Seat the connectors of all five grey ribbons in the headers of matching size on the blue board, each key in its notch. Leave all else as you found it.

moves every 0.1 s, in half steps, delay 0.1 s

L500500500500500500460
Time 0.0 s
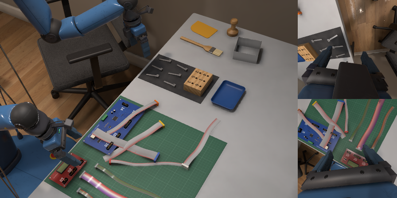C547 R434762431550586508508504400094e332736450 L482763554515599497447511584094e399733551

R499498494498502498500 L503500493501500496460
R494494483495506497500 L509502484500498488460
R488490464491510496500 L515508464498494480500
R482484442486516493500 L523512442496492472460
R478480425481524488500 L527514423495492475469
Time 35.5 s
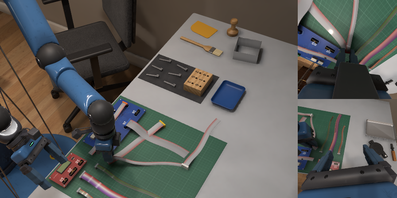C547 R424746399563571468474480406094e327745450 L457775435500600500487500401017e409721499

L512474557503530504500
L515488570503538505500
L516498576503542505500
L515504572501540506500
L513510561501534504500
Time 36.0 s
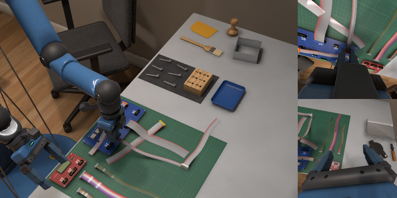C547 R425746399563571468474480406094e327745451 L461771454496600502454500411017e409727509

L509518543503524504500
L506522527502514502500
L504516511
L500508502
hold
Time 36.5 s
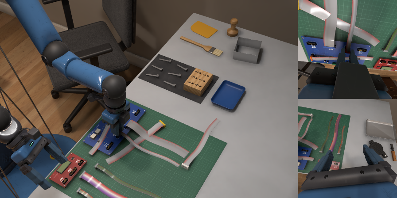C547 R424746399563571468474480406094e327745451 L463776460495600503443500418017e409729513

hold
hold
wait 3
L498502502500500498500
L496506503497500495500
L496506501495500495500
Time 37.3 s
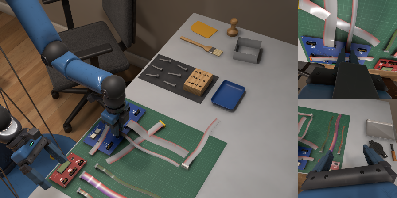C547 R425746399563571468474480406094e327745451 L462776461497600502443500418017e407730514

L500504500497500496500
L502506500
L502506498
L502504498
L502504498
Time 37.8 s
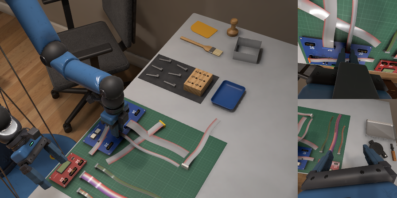C547 R424746399563571468474480406094e327745451 L462777460498600502443500417017e407731515

L504506497
L504508497
L500500500
hold
hold
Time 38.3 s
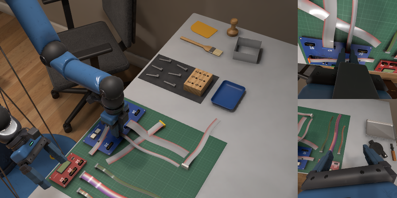C547 R424746399563571468474480406094e327745451 L462778460498600501443500418017e407731515

hold
hold
hold
L500506500
L500510500
L500514500
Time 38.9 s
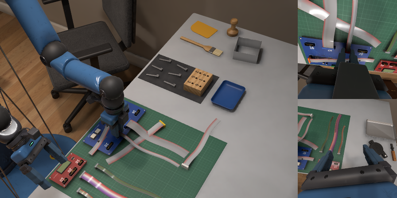C547 R424746399563571467474480406094e327745451 L462778460498600501443500418017e407731515

L500516500
L500520500
L500524500
hold
hold
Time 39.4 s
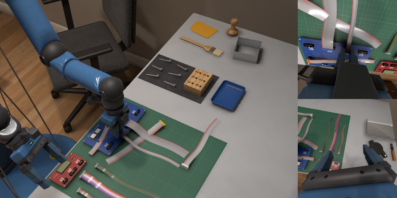C547 R424746400563571467474480406094e327745451 L463779460499600501444500417017e407731515

hold
hold
L500508500
L500504500
L500502498
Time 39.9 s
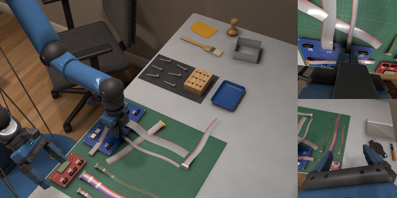C547 R424746399563571467474480406094e327745451 L463780460499600501444500417017e407731515

L500498498
hold
hold
L500500500500500500527
hold
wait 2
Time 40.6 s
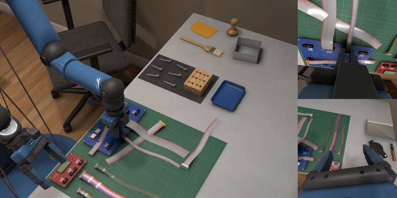C547 R424746399563571467474480406094e327745450 L463780460498600501444500417029e407731515

L500500500
hold
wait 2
L500486500
L500472500498502498500
L506458501495510495500
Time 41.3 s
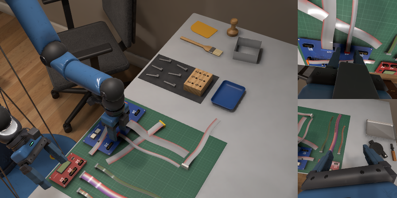C547 R425746399563571468474480406094e327745451 L463778460498600501443500417044e407731515

L515456505492520489500
L532470508488538480500
L547490511484556473500
L558498512489570466500
L564498515496578462500
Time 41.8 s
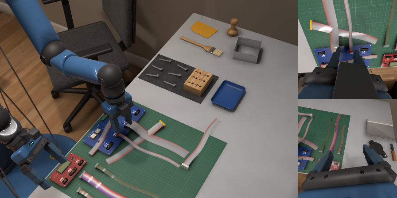C547 R424746399563571468474480406094e327745451 L471770462514598488418505443044e404734521

L565498517504582462500
L563498519511580467500
L560500522520580477500
L558500523529580490500
L556500523535580501500
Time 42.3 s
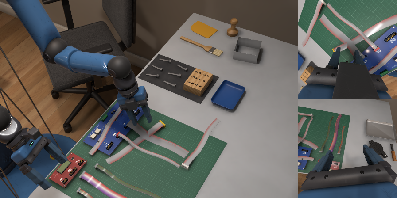C547 R424746399563571468474480406094e327745451 L488770467527594480406531518044e410732523

L552504526537580509500
L546510523531574514500
L537518521524564517500
L526522515518546519500
L514522509512528516500
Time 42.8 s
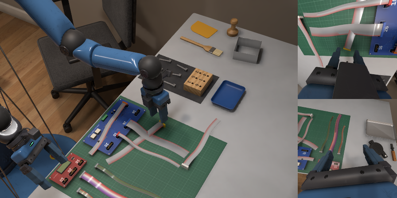C547 R425746399563571468474480406094e327745450 L501774473506600495439507579044e430715515

L505514505506512509500
L498506502
L498502500
hold
hold
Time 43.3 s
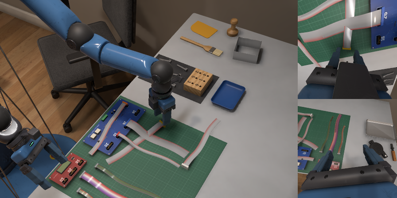C547 R424746399563571468474480406094e327745451 L502777474500600499446501584044e433711514

hold
L500512498500490500500
L499524496500480500500
L499526496500484500500
L502520498
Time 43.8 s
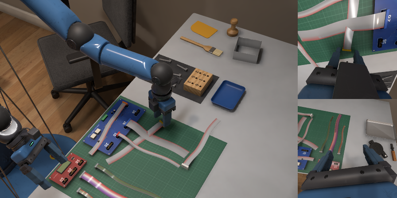C547 R424746399563571468474480406094e327745451 L502780474500600499438500579044e434710513

L500512498
hold
L500500500
hold
hold
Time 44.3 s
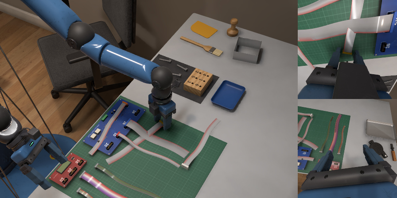C547 R424746399563571468474480406094e327745451 L502782473500600499437501578044e434710513

hold
L500500500500498500460
L500500500500498500460
L498500500500500500460
hold
hold
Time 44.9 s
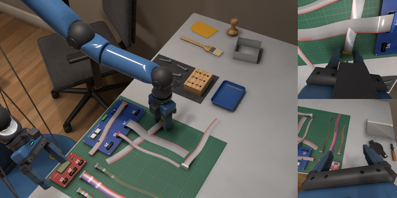C547 R424746399563571468474480406094e327745451 L502783474500600499437501577035e434710513

L500498500500500500470
hold
hold
L505496505500500498500
L515492511499500494500
L532484524495500487500
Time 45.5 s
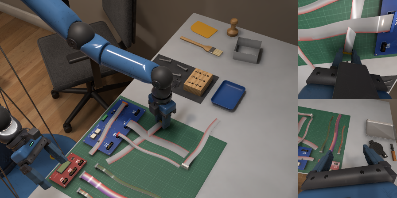C547 R424746399563571468474480406094e327745451 L503782474501600499437501577029e434711514

L553472540493500477500
L573462554490500469500
L585452564488500464500
L580436559486500460500
L562414544486500460500
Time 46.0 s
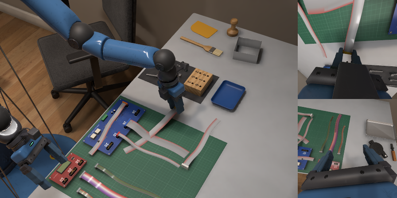C547 R425746399563571468474480406094e327745451 L521772488527596490440525576029e431719525

L537394523487500466500
L510384500488500472500
L493380485489500476500
L486380481489500478500
L482390465480488484500
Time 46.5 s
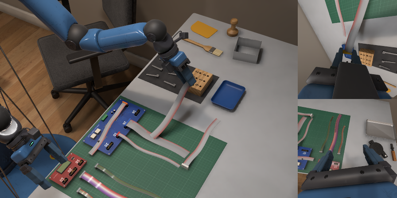C547 R424746399563571468474480406094e327745451 L527744491552583480451549572029e427724529

L479410437462470496500
L473438412447456509500
L470468394437446521500
L470486386433440530500
L470492386432440535500
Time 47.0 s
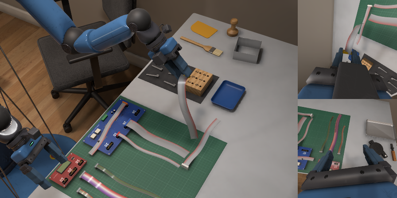C547 R424746399563571467474480406094e327745451 L521723472561573469433568529029e425723521

L470494388432440537500
L469492390433440541500
L469492390433440543500
L469490390433442543500
L459506402442444545500
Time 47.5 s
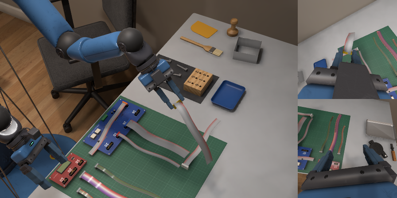C547 R425746399563571467474480406094e327745451 L512721437556570455422525442029e423716507

L442532426455450548500
L429558466476464542500
L422578510501484533500
L420588539516498525500
L420588547519500525500
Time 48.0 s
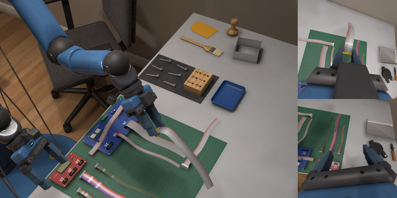C547 R424746399563571468474480406094e327745450 L494735427544578456446484417029e415722506

L418586548524500528500
L414584549528502529500
L412582549531502530500
L413582551536504533500
L418578550535504531500
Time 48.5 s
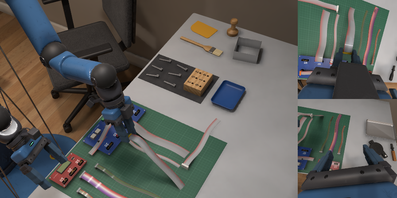C547 R424746399563571468474480406094e327745450 L470759440520595478449491415029e407728509

L429572541530504528500
L449558529523504522500
L469538519515504513500
L484522510508502507500
L495510503
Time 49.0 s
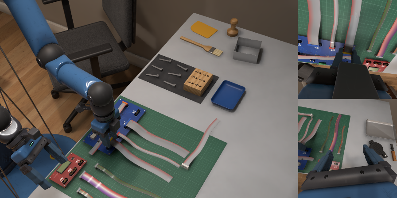C547 R425746399563571468474480406094e327745451 L456775449501600499447500415029e405729509

L498504500
hold
hold
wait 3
L502504502
L502508502500500498500
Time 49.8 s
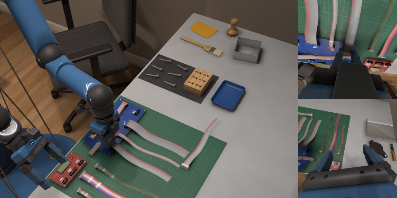C547 R424746399563571468474480406094e327745451 L456776449500600500447500415029e405729509

L500508500
L500508500
L500506500
L500506500
L500508500
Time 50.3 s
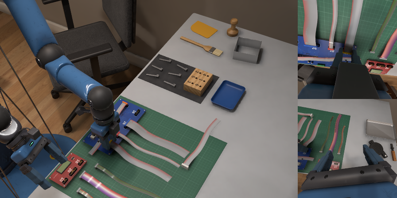C547 R424746399563571468474480406094e327745451 L456778449501600500447500415029e404730510

L500510500
hold
hold
L500514500
L500520500
L500524500
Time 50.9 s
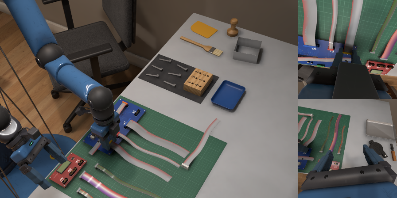C547 R424746400563571467474480406094e327745451 L456779449501600499447500415029e404730510

L498528500
hold
hold
hold
L498512500
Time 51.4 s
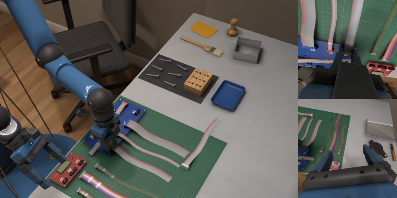C547 R424746400563571467474480406094e327745451 L456780449502600499447500415029e404730510

L500506500
L500504500
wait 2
L500504500500500500512
L500506500
hold
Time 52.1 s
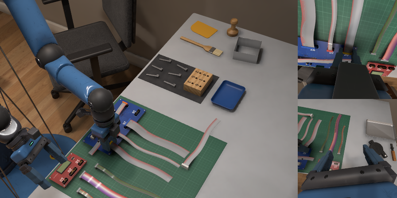C547 R424746399563571467474480406094e327745450 L456780449501600499447500415032e404730510

hold
hold
hold
L498498500
hold
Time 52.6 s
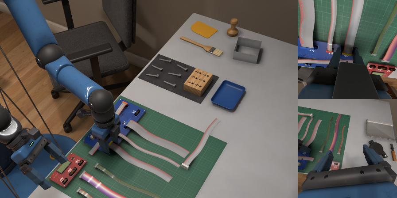C547 R424746399563571468474480406094e327745450 L456781449501600499447500415041e404730510

hold
hold
L500492500
L500484500
L500476500
L500474500500500502500
